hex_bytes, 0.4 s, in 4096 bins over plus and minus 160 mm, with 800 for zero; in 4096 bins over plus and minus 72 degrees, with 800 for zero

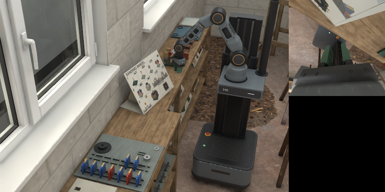R 242 1301 2440, -1 100 0, -43 0 90, 26. Base. Camera 1437, 0 53 85, 100 0 0

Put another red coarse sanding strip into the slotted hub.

800800800800800800B8AA73800800
